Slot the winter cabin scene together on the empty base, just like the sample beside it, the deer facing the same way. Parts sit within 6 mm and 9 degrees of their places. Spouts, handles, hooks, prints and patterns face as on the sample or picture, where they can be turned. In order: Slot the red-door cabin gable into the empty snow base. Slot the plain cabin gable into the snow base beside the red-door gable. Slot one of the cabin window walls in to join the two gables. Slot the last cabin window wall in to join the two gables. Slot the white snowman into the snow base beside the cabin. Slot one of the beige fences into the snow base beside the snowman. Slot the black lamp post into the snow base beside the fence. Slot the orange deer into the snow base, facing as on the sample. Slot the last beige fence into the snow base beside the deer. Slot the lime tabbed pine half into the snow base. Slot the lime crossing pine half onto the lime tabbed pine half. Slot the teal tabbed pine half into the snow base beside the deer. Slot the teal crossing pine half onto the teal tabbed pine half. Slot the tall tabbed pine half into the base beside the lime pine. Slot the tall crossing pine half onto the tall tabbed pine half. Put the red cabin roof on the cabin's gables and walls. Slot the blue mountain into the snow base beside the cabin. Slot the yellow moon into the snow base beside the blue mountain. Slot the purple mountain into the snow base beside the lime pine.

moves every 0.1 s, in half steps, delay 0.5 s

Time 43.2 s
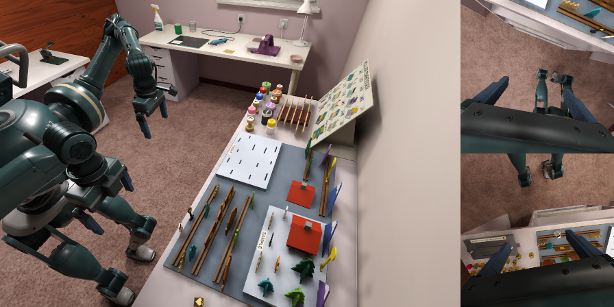C544 R431620327501600500525500597110e387579268 L436624411500600500474500403110e399566477

hold
R500496500 L500494500
R500482500e500482500 L500482500e500482500
R500466500e500464500 L500466500e500464500
R500452500e500454500 L500452500e500454500
R500446500e499452503 L500446500e497454499
R500450500e499456503 L500450500e499456498
R500458500e500460500 L500458500e500458500
R500460500e500460500 L500462500e500458500
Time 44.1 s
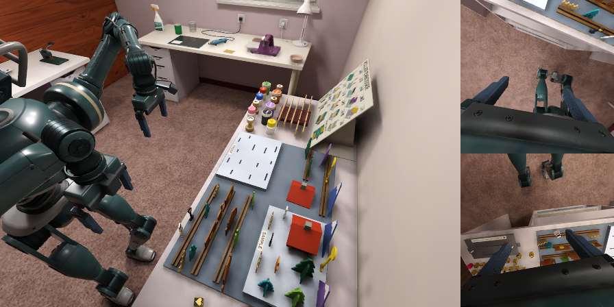C544 R431616327501600500525500597110e387575268 L436620411500600500474500403110e399562477

R500460500e500458500 L500462500e500460500
R500468500e501462497 L500468500e503462501
R500482500e501472497 L500480500e504472502
hold
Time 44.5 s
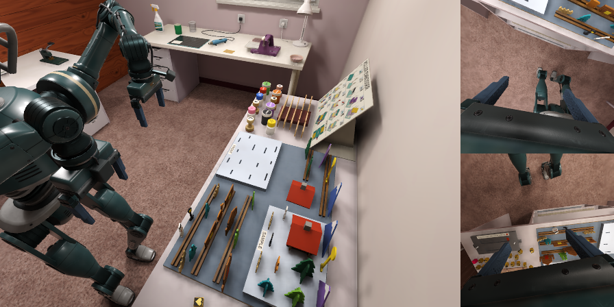C544 R431606327501600500525500597110e387566268 L436609411500600500474500403110e398553477

hold
hold
hold
hold
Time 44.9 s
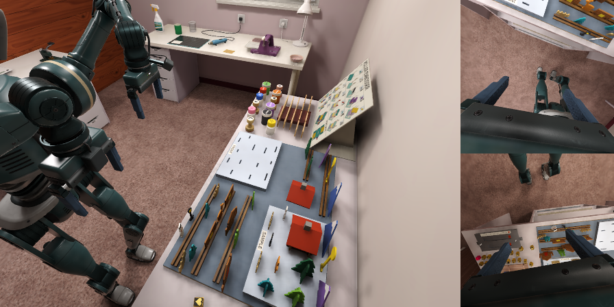C544 R431599327501600500525500597110e387558268 L436603411500600500474500403110e399545477

B501502503
B504506510
B509511519
B513516528
B516521537
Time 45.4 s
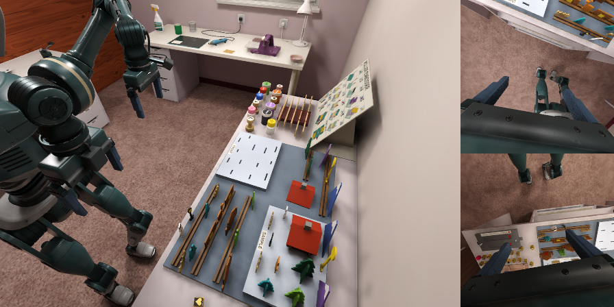C544 R431599327501600500525500597110e387558268 L436603411500600500474500403110e399545477

B519526544
B521530551
B524534557
B525537561
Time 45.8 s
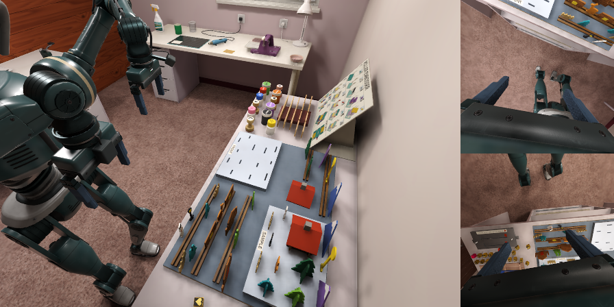C544 R438599335501600500521499598110e396558274 L438603419500600500479501402110e398545483

B527538564
B527539565
B527539566
B527539566
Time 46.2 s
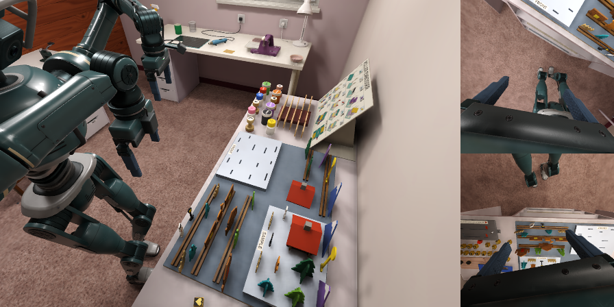C544 R454599360501600501506499600110e422558293 L441603443500600500494500400110e392545501

B526537563
B525535559
B523533555
B520529549
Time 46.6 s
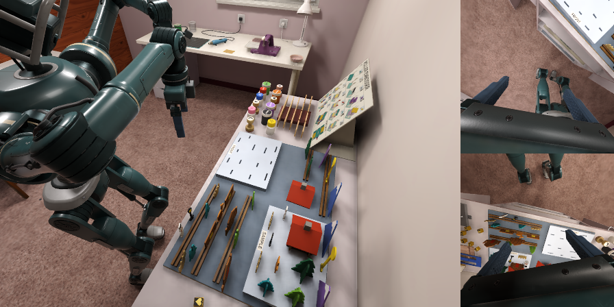C544 R469599396500600501487500599110e450558324 L441603475500600500513500401110e382545523

B517525542
B514520534
B511514525
B507509516
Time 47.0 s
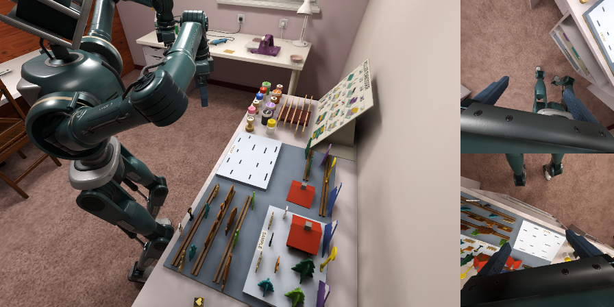C544 R477599431500600500470500595110e471558358 L435603504500600500530500405110e368545540

B504504507
hold
hold
hold
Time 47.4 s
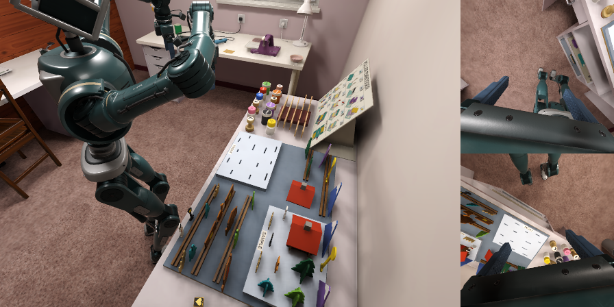C544 R478599453500600500460500592110e480558379 L429603521500600500540500408110e359545550

hold
hold
R503506482500508500460
R506514456500518500460
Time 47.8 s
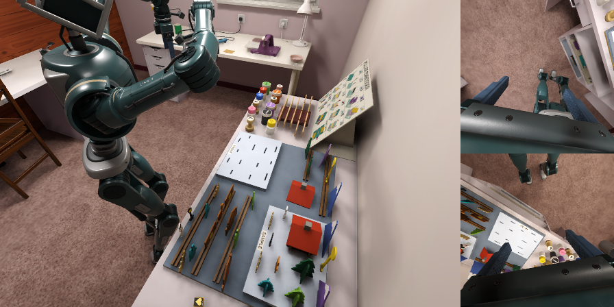C544 R478599455500600501459500591110e481558381 L428603523500600500541500409110e358545551

R510522428500530500460
R513528410500538500460
R514534400500544500460
R514536396500546500460e474528396
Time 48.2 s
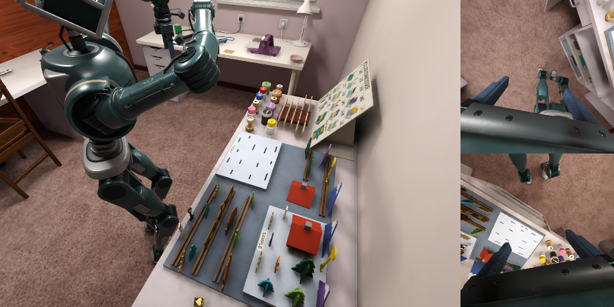C544 R478600454500600501460500592110e481558380 L428603523500600500541500409110e358545551

R515536395498548501460e466530399
R515532395498546501460e461538402
R515534395498546501464e457546407
R515534395500546500500e448548410
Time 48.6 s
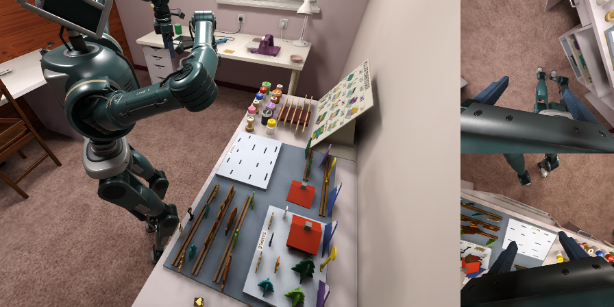C544 R481606436501600501486499599074e480563362 L428603523500600500541500409110e358545551

R515536395500546500500
R515534395499546498500
R515534395497546499500
R515536395498548501500
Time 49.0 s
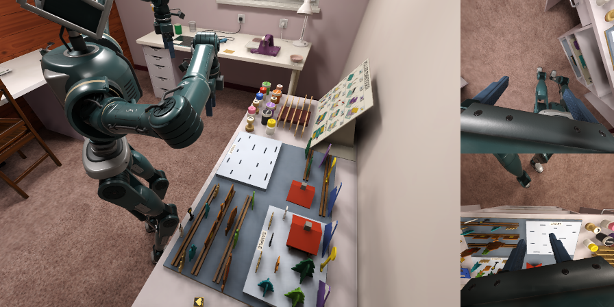C544 R484613414500600501520499598038e471571341 L428603523500600500541500409110e358545551

R515536395500546500500
R515534395500546500500
R516534396499546498500
R518534395497546499500
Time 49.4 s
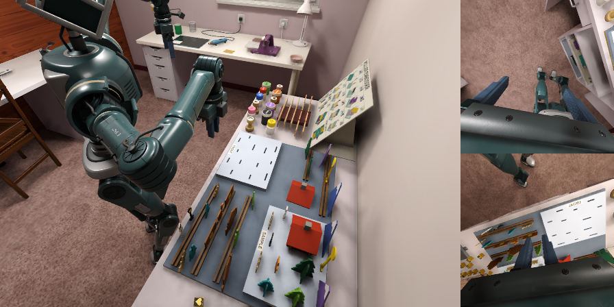C544 R487621392501600501552499586020e458583324 L428603523500600500541500409110e358545551

R517534394498546501500e437536477
R515534395500546500500e444538485
R515536395499546498500
R515536395499546498500
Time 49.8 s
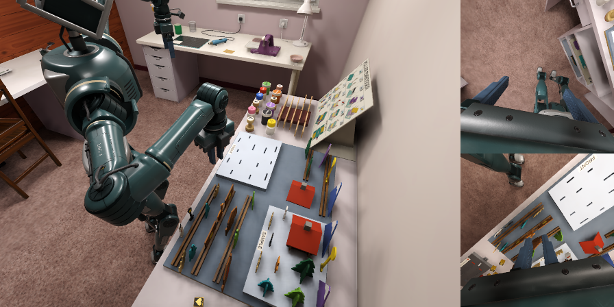C544 R491628369501600501578498563020e443594314 L428603523500600500541500409110e358545551

R515534395500546500500
R516534396500546500500e475514497
R518538395497546499500e483512499
R517544401497544499500e490506499
